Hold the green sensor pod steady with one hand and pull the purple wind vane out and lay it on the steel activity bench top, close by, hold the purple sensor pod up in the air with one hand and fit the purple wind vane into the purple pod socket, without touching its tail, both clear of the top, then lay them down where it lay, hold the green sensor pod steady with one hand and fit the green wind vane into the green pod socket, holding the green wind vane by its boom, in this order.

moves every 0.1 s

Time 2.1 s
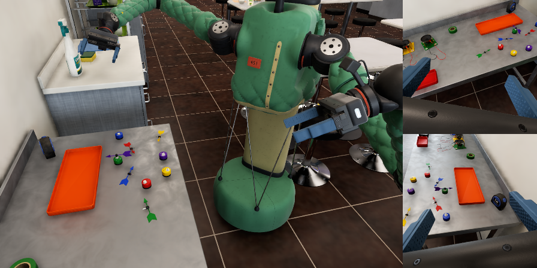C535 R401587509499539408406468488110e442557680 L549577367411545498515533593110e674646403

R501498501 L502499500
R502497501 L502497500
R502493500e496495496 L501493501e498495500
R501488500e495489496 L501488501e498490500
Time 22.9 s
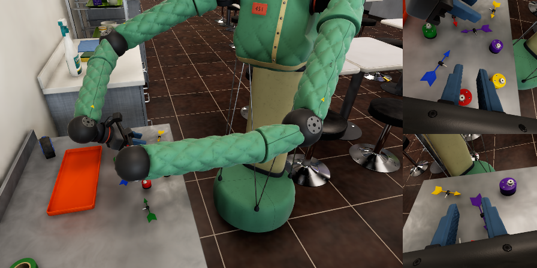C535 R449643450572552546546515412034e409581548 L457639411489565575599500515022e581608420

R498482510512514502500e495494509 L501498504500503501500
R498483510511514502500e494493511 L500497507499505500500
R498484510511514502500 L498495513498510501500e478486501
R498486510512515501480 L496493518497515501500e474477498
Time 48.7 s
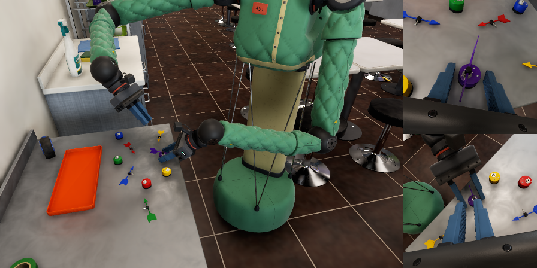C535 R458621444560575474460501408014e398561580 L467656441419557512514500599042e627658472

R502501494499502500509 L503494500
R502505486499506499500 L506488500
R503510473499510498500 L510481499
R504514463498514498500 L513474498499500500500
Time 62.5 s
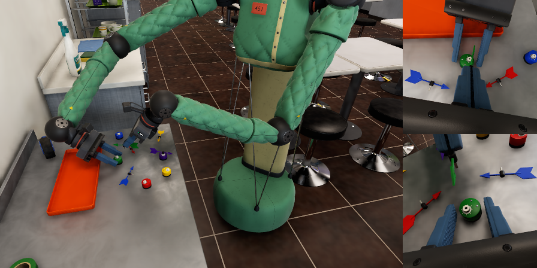C535 R429655434582557496495500400041e410587556 L438638434434575504506500600001e583648473

hold
R502498500500500501460
hold
R501498501
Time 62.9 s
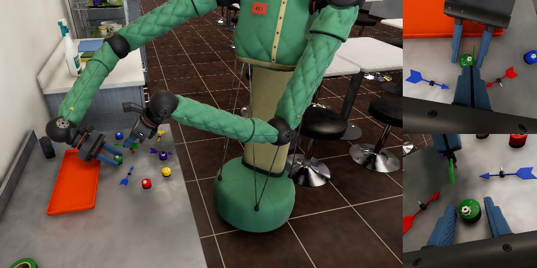C535 R430656434582558496495500400040e410587556 L438638434434575504506500600001e583648473

hold
hold
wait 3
L498500501
L493503501500499501500
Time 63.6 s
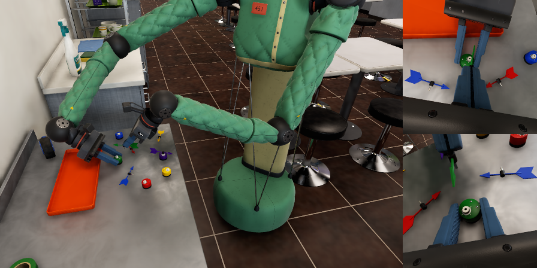C535 R430655434582558496495500400029e410587556 L437639434434575504506500600001e583648473

L486506502501499501500
L482509502501499501500e484493500
L484512502501499501500e487494500
L491512500e492497501
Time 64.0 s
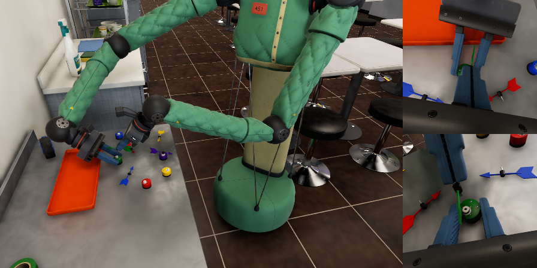C535 R429656434582558496495500400029e410587556 L430643435433574504505499600001e579647474

L497508500500499501500e495498500
L501503500
L502500501
hold
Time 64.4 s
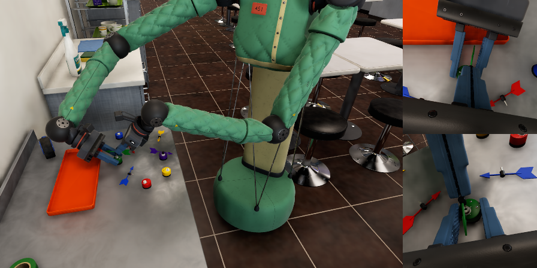C535 R430655434582558496495500400029e410587556 L429646435432574504504499600001e579647475

hold
hold
L501499500
L501500500500501500500
L501501501
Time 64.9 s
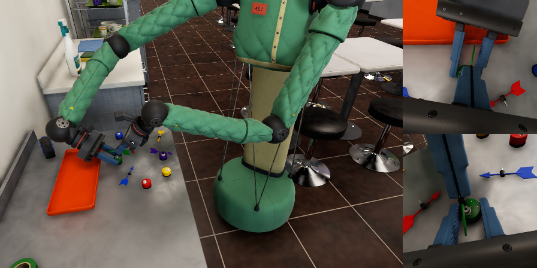C535 R429656434582558496495500400029e410587556 L429647435432574504505499600001e579647475

L501500501501501500500
hold
L501499500
hold
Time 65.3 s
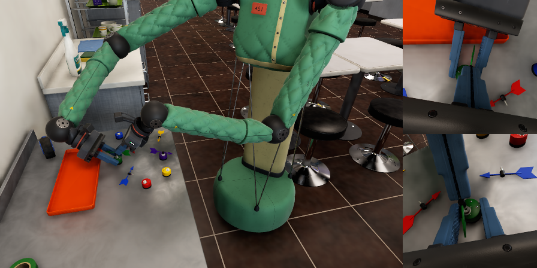C535 R430656434582558496495500400029e410587556 L429647435433574505506498600001e579647475

L501499500
L501500500
L501501500
L502501501
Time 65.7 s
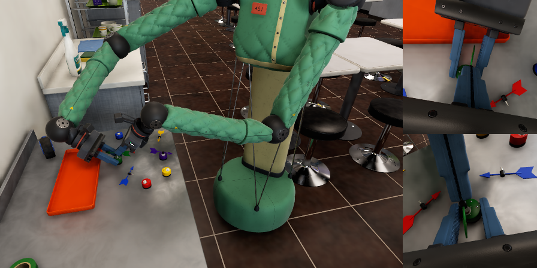C535 R429656434582558496495500400029e410587556 L429648435433574505506498600001e579647475

L502501501
L501501500
L501501500
hold
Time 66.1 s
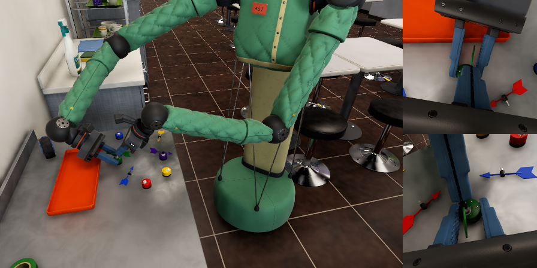C535 R429656434582558496495500400029e410587556 L429648435432573505506498600001e579647475

hold
hold
hold
L501501500
L501503500499500499500
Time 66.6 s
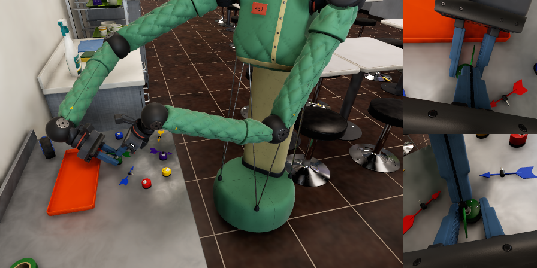C535 R429656434582558496495500400029e410587556 L429649435432573505506498600001e579647475

L501504501
L500505501500500498500
L500507501500500497500
L500507501500500497500
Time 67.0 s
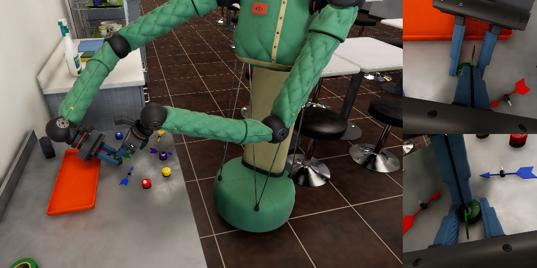C535 R429656434582558496495500400029e410587556 L429650435434575505506499600001e578647475

L500505500500500497500
L501505500500500497500
hold
L501503500500500500500
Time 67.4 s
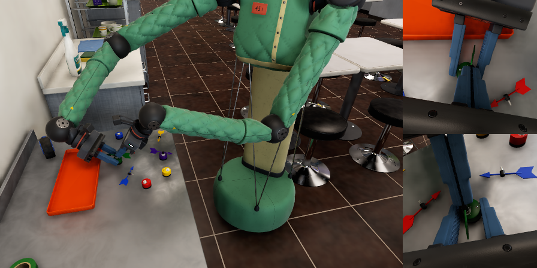C535 R429656434582558496495500400029e410587556 L429650435436576505506499600001e578646474

L501502500500500502500
L501500500500500503500
L501499500500500503500
hold
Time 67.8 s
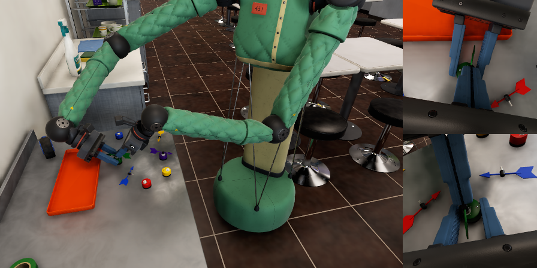C535 R429656434581558496495500400029e410587556 L429650435432574505506499600001e579648475

hold
L501498501
L501497501
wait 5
L501498500500500501512
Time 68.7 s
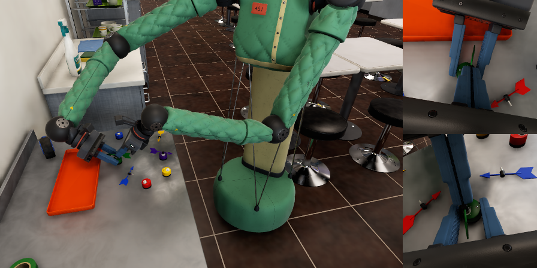C535 R429655434582558496495500400029e410587556 L429650435433574505506499600001e579648476

hold
hold
hold
L502497501
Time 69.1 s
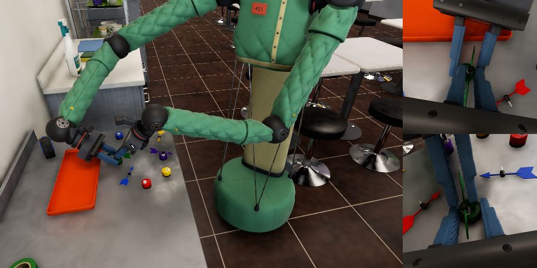C535 R430656434582558496495500400029e410587556 L429650435432573505506499600013e579648476

L505495500
R501498500500500500511 L509489500
L515482500e503499493
R500497500 L521473499e506499490
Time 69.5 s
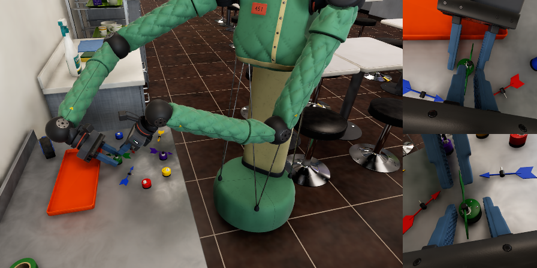C535 R429655434582558496495500400040e410587556 L433645435432573505506499600013e581648475

R498495501 L526464498e506499490
R493492501 L527459499500500500540e502498494
R487489501 L527458499500500500540e493500508
R483484501 L522466499500500500540e489500511
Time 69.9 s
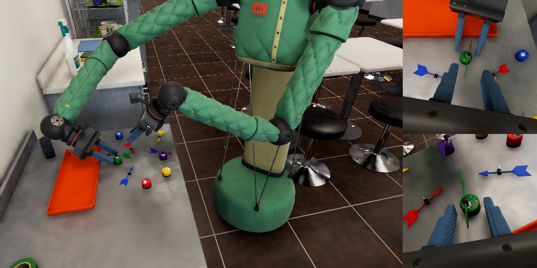C535 R425652434582558496495500400040e409586556 L444628434432573505506499600045e584649475

R479479502 L515476500500500500526
R477474502 L508486500
R476467501
R476463501500500500520 L502497500
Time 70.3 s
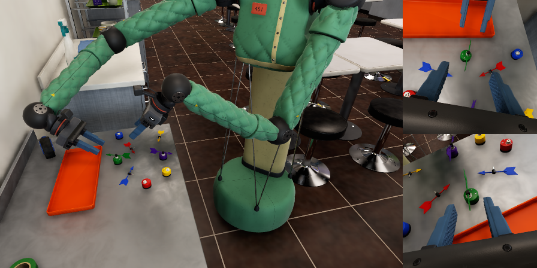C535 R414640435582558496495500400040e407581556 L447624434432573505506499600060e583650476

R478465502e497486489
R483471501e498487488 L502498501
R490479501
R495488501
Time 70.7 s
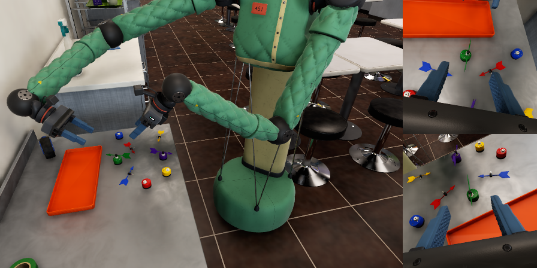C535 R407630435582557496495500400060e405574555 L447624434432573505506499600060e583649476

hold
hold
hold
hold
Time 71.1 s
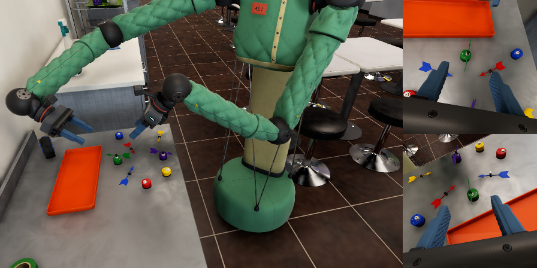C535 R407630435582557496495500400060e405574555 L447624434432573505506499600060e583649476

hold
hold
hold
hold
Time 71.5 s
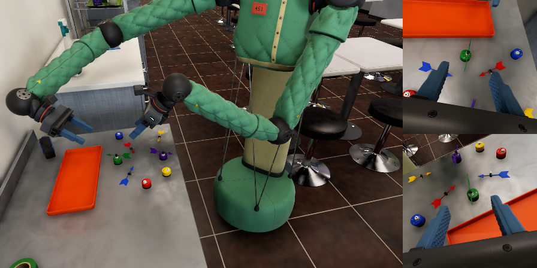C535 R407630435582557496495500400060e405574555 L447623434432573505506499600060e583649476

done
